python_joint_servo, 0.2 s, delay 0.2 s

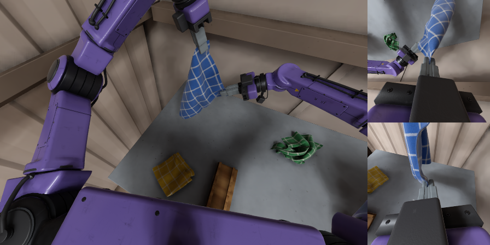R joints 108 51 66 92 -5 -57 -73, 560 -94 210, 6 87 -49, 98 3 18, 2. L joints 103 18 119 72 -38 -128 -128, 545 17 395, 16 -36 -92, 81 58 -9, 2. Torso joints 747. Base. Head 9 56. Camera 120 11 601, 55 8 -83, 15 -99 0
right.servo_j([1.888, 0.887, 1.153, 1.605, -0.079, -0.995, -1.280])
right.gripper.move(0.002)
left.servo_j([1.802, 0.309, 2.080, 1.252, -0.670, -2.228, -2.241])
left.gripper.move(0.002)
torso.move(0.747)
base.move(0.000, 0.000, 0.000)
head.move(0.151, 0.978)

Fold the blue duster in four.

right.servo_j([2.139, 0.883, 0.985, 1.635, -0.222, -1.107, -0.952])
right.gripper.move(0.003)
left.servo_j([1.744, 0.344, 2.090, 1.305, -0.796, -2.092, -2.190])
left.gripper.move(0.003)
head.move(0.151, 0.976)
